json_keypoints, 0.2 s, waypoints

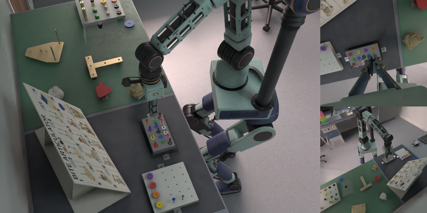R 355 228 103, -1 1 -100, 30 -95 -1, 5. Base. Camera 325 976 1138, 0 -60 -80, -100 1 -1
{"arm": {"points": [355.8, 227.3, 222.9, 351.1, 239.9, 103.0, 358.6, 215.9, 102.8]}, "base": [0.0, 0.0, 0.000]}

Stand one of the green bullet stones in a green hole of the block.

{"arm": {"points": [355.5, 227.6, 217.2, 351.8, 237.5, 97.2, 357.8, 218.5, 97.1]}, "base": [-0.1, -0.1, 0.000]}
